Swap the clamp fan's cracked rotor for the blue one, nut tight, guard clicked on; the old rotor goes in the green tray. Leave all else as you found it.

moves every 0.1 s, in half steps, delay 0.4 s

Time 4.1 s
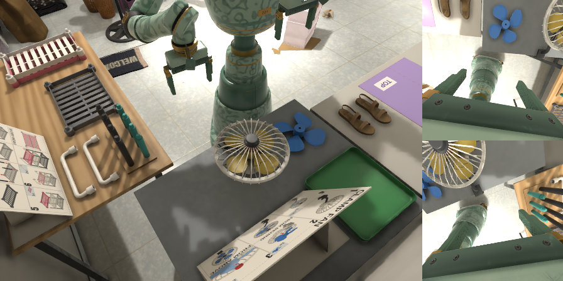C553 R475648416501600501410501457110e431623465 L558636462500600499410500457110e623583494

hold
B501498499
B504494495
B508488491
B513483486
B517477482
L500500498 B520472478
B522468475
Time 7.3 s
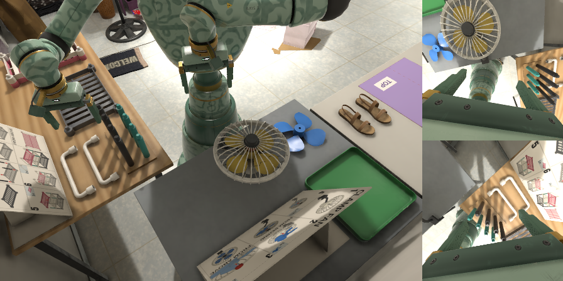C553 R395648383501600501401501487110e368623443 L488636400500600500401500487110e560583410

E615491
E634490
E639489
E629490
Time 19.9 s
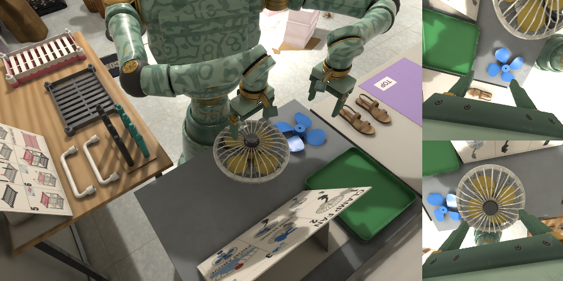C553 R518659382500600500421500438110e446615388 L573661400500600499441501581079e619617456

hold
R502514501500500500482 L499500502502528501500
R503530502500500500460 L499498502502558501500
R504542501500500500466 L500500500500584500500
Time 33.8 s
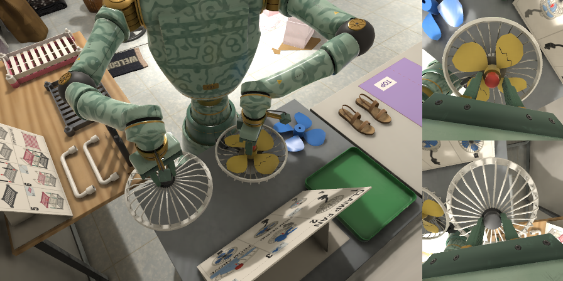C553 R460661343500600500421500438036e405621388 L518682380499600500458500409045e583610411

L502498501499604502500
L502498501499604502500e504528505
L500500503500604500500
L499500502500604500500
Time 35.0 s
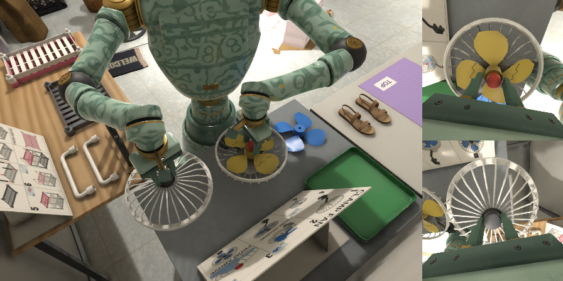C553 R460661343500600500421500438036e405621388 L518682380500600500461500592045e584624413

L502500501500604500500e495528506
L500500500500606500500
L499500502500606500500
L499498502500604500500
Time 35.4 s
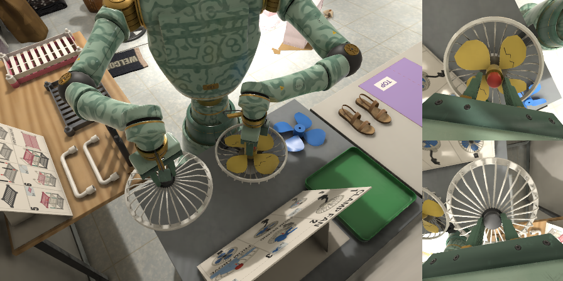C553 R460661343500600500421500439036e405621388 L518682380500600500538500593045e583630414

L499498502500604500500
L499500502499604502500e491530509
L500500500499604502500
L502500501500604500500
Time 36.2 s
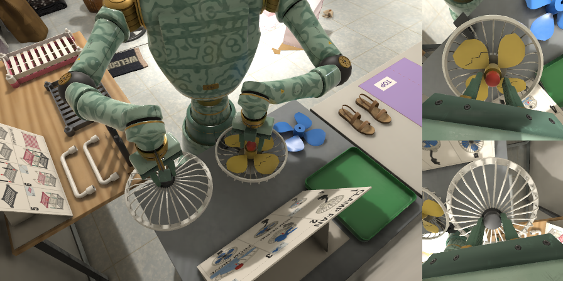C553 R460661343500600500421500438036e405621388 L518682380499600500592501461045e580641417

L500500500500604500500
L499500502500594500500
L499498502500576500500
L499500502500548500500e488518506
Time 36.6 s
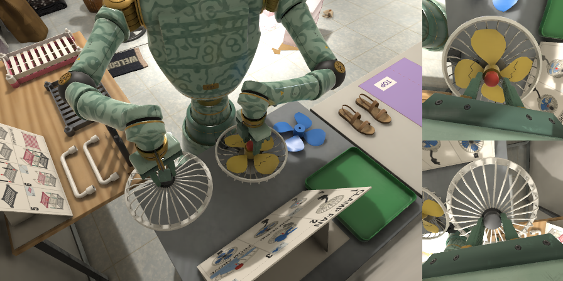C553 R460661343500600500421500439036e405621388 L518682380500600500537500407045e578646418

L500500500500520500500
hold
L502498501500500500460
L500498503500500500460
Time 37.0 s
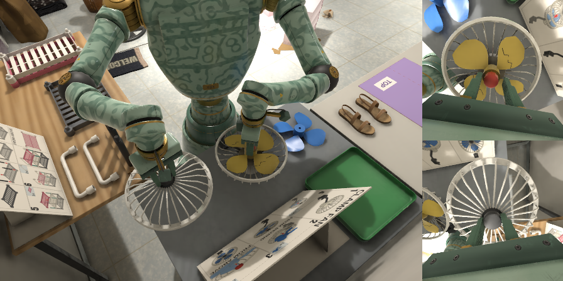C553 R460661343500600500421500438036e405621388 L518682380500600500469500405045e575651420

L500498500498498499467
hold
hold
L499498494499484502500
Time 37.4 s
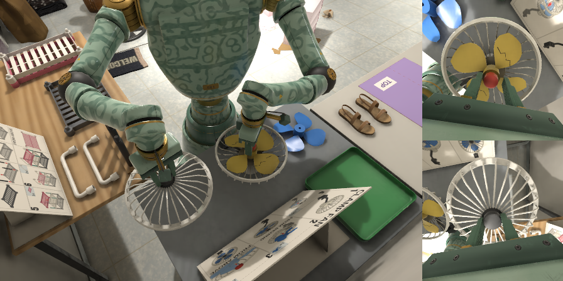C553 R460661343500600500421500438036e405621388 L518682380500600501460500408033e574652420

L499498494497458500500
L499498494498430499500
L499498494498408499500
L499498494498396499500e513476492
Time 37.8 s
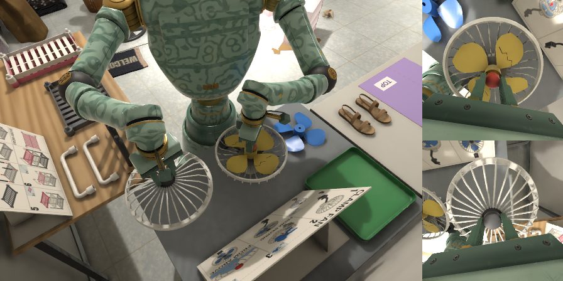C553 R460661343500600500421500438036e405621388 L518682381500600501461501408029e574652420

L499498494498394499500
L499498494498394499500
L499498494498392499500
L499498494498392499500e509476491
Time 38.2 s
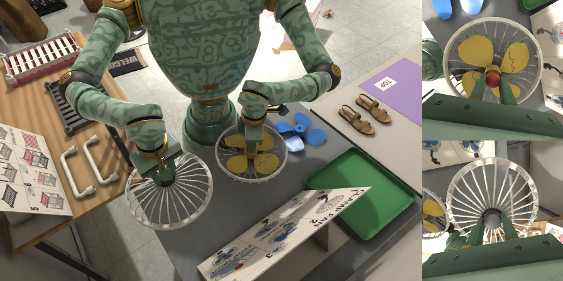C553 R460661343500600500421500438036e405621388 L518682381500600501507501400029e577648419

L499500494500394497500
L499500494500394497500
L499500494497392498500
L499500494497392498500e505478494
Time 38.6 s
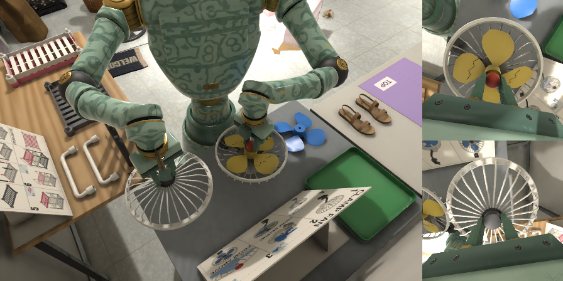C553 R460661343500600500421500439036e405621388 L518682381499600501576501435029e580642417

L501500496500394497500
L501500496500394497500
L501500496500392497500
L501500496500392497500e501478491
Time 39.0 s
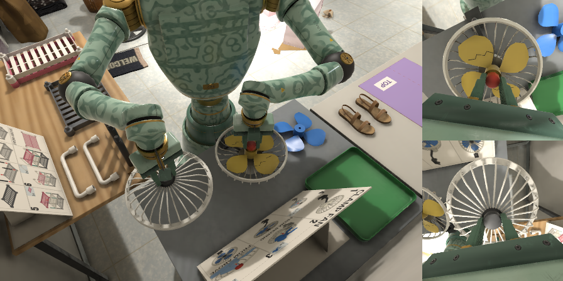C553 R460661343500600500421500438036e405621388 L518682381499600501600501507029e582637416

L501500496500394497500
L501500496500394497500
L501500496501392498500
L501500496501392498500
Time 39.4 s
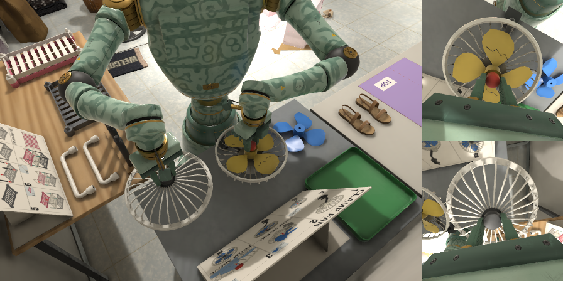C553 R460661343500600500421500439036e405621388 L518682381499600500565501576029e583632415

L501500496500394500500
L501500496500394500500e500482497
L501500496501394498500
L501500496500392500500
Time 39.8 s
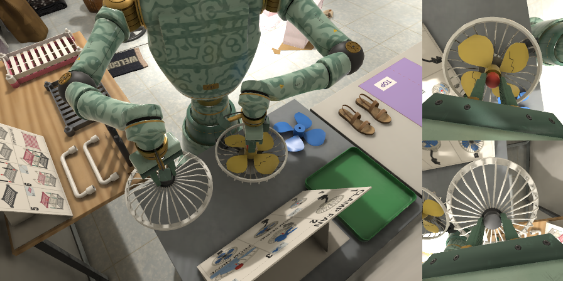C553 R460661343500600500421500438036e405621388 L518682381500600500492500600029e584627413

L501500496498392499500
L501500496498394499500
L501500496498394499500
L501500496500394497500
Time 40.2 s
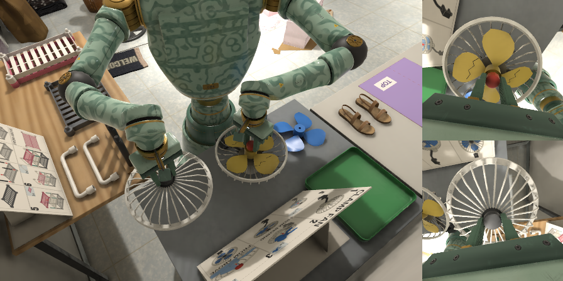C553 R460661343500600500421500439036e405621388 L518682381500600500424500565029e584622412

L501500496500392497500e496482495
L501500496500392497500
L500500497500394497500
L500500497500404497500
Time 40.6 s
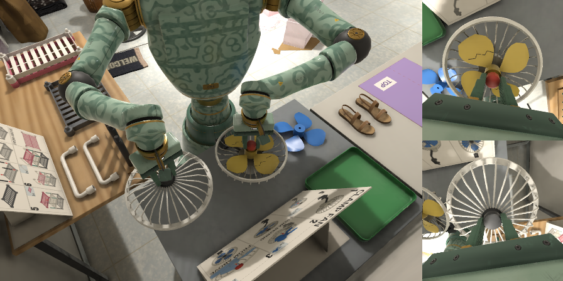C553 R460661343500600500421500438036e405621388 L518682381499600500400499491029e584616412

L500500497500420497500
L500500497498448499500
L501500496500478500500
hold
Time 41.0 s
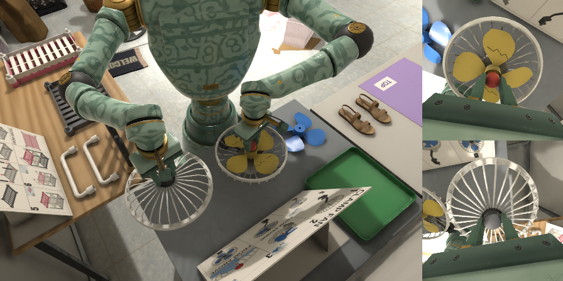C553 R460661343500600500421500438036e405621388 L518682381499600500436500423029e583612411

hold
L500500500500500500500
hold
hold
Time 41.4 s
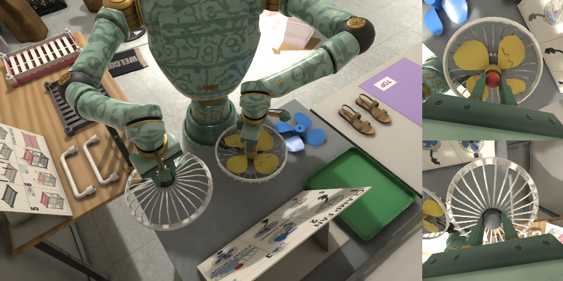C553 R460661343500600500421500439036e405621388 L518682381500600500471500404029e583609410

hold
hold
L500500500500500500516
hold
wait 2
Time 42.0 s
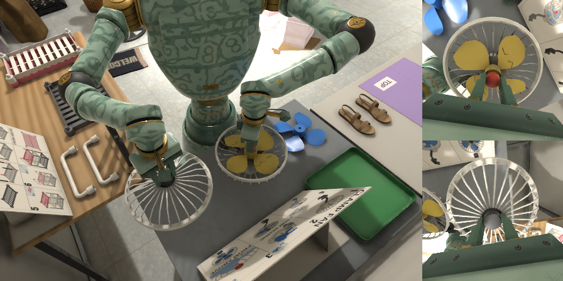C553 R460661343500600500421500439036e405621388 L518682381500600500471500404029e583609410

L500498500500510500500
L500500497500534500500
L498500499500562500500
L500500500500586500500
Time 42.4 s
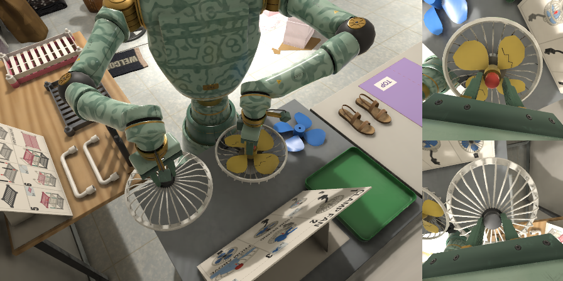C553 R460661343500600500421500438036e405621388 L518682381500600500471500404045e583609410

L500498500500600500500
L500500500499604502500
L499500502499604502500
L500500503500604500500
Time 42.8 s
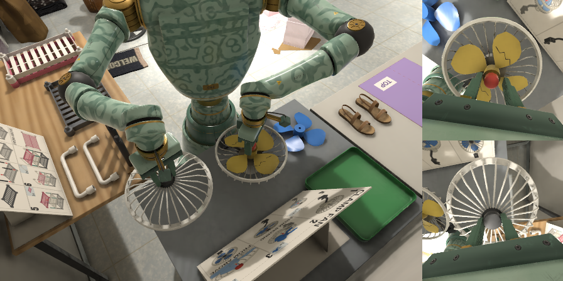C553 R460661343500600500421500438036e405621388 L518682380500600500448500415045e583610410

L500500503500604500500
L500498500500606500500e504528505
L500498500500606500500
L500500500500604500500
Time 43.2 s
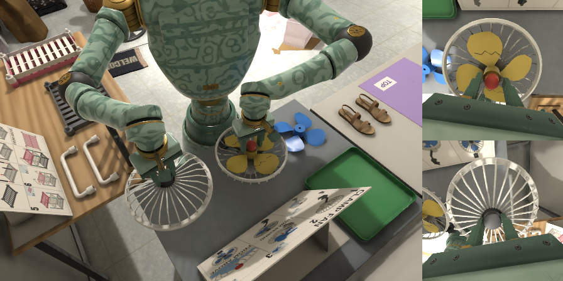C553 R460661343500600500421500438036e405621388 L518682380499600500403499475045e583615411

L499500502500604500500
L500500503500604500500
L500500503500604500500
L500498500500604500500e498528506
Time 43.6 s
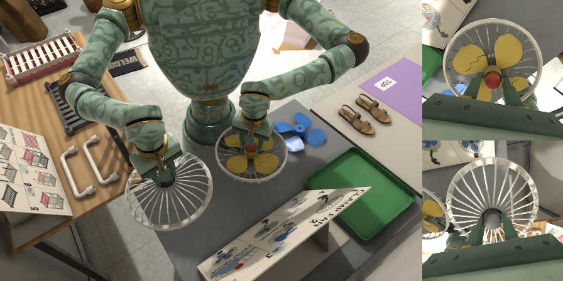C553 R460661343500600500421500438036e405621388 L518682380500600500414500552045e584621412

L500500500500604500500
L500500500500604500500
L499500502500606500500
L499500502499606502500
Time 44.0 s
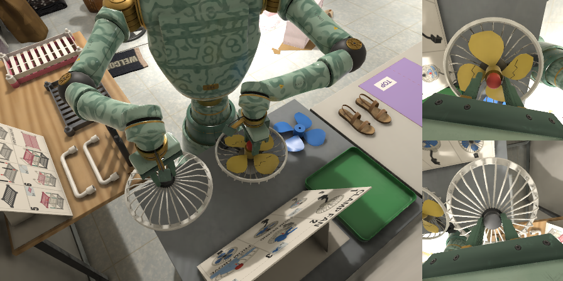C553 R460661343500600500421500438036e405621388 L518682380500600500476500597045e584625413

L499498502499604502500
L502498501500604500500e494528508
L500500503500604500500
L499500502500604500500
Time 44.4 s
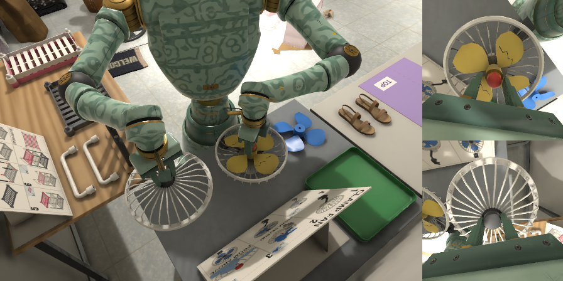C553 R460661343500600500421500439036e405621388 L518682380500600500552500585045e583630414

L500500500500604500500
L500500500500604500500
L499500502500604500500e490530507
L499498502500604500500
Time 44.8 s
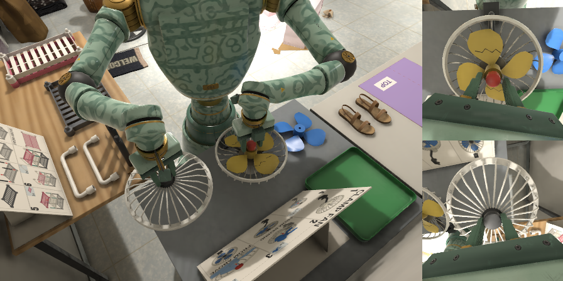C553 R460661343500600500421500438036e405621388 L518682380500600500597500523045e582636415

L500498500500604500500
L500498500500604500500
L500500503500604500500e485530511
L500500503502606501500
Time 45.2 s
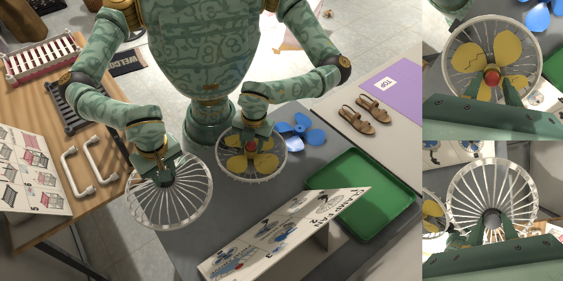C553 R460661343500600500421500438036e405621388 L518682380500600500585500447045e580641417

L500500500502596501500
L500500500500580500500
L499500502500556500500
L499500502500526500500
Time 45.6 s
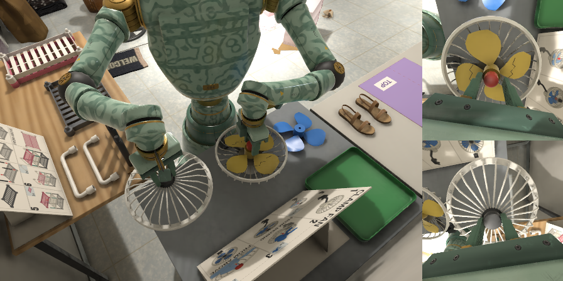C553 R460661343500600500421500438036e405621388 L518682380500600500522500403045e577647418

Le495508504
hold
L499498502500498500460
L500498500500500500460
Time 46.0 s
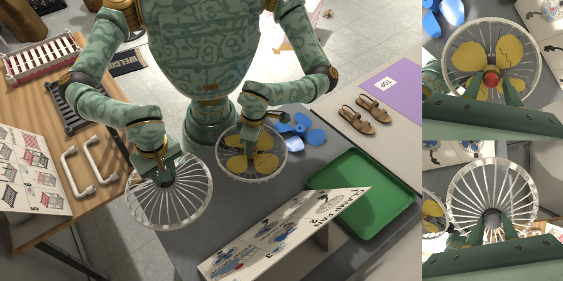C553 R460661343500600500421500438036e405621388 L518682380500600500463500407045e575651420

L502500501500500500464
hold
L501498496
L501494496
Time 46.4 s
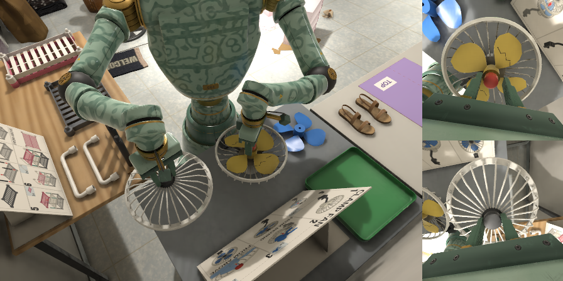C553 R460661343500600500421500438036e405621388 L518682380500600500461500408036e574652420

L499492494498488499500
L499492494498462499500
L499492494498436499500
L501492496498412499500
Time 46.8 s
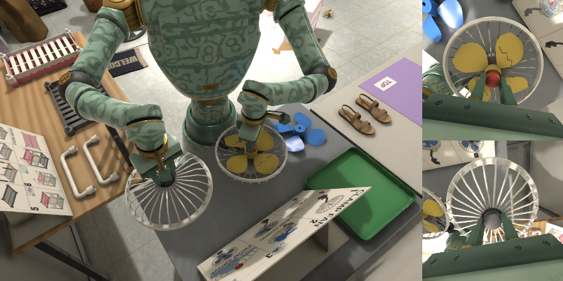C553 R460661343500600500421500438036e405621388 L518682381500600501460501408028e574652420

L501492496498398499500e514472488
L501492496498394499500e511472488
L499492494500394497500e511468488
L499492494500394497500e511466488
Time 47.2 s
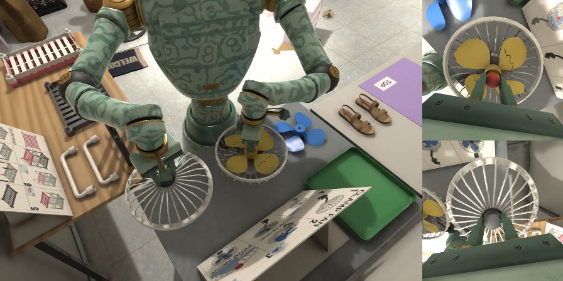C553 R460661343500600500421500438036e405621388 L518682381499600501485501401028e576649420

L499492494498392499500e511466488
L501492496498394499500e511468488
L501492496498394499500e508468489
L501492496500392497500e507468490
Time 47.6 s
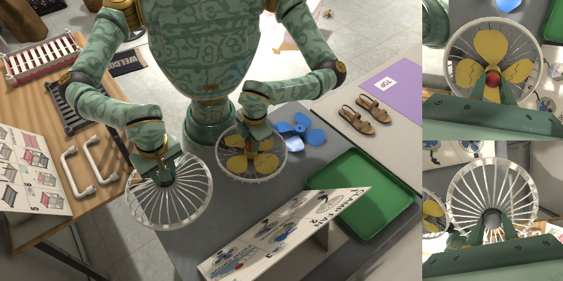C553 R460661343500600500421500438036e405621388 L518682381499600501558501418028e579644418

L501492496500394497500
L499494494498394496500
L501494496498392496500
L501494496500392497500
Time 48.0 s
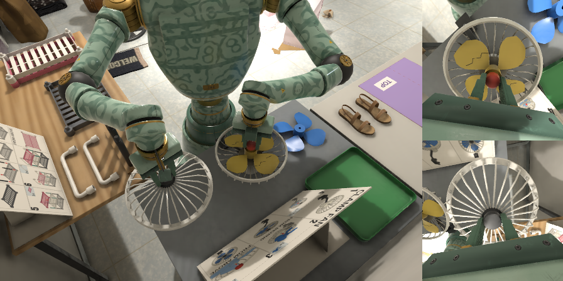C553 R460661343500600500421500438036e405621388 L518682381499600501599501484028e581639416

L501494496500394497500e501474491
L501494496500394497500
L501494496500394497500
L501494496500394497500
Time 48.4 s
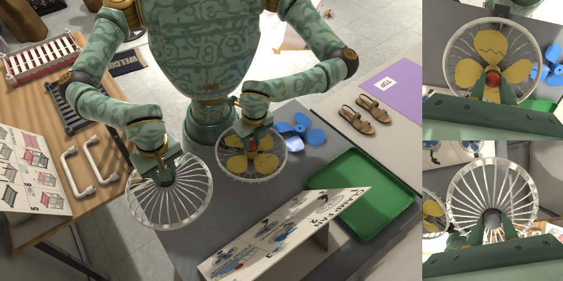C553 R460661343500600500421500438036e405621388 L518682381499600500581501559028e583633415

L501494496501392498500
L501494496501392498500
L501494496501394498500e497476493
L501494496500394500500
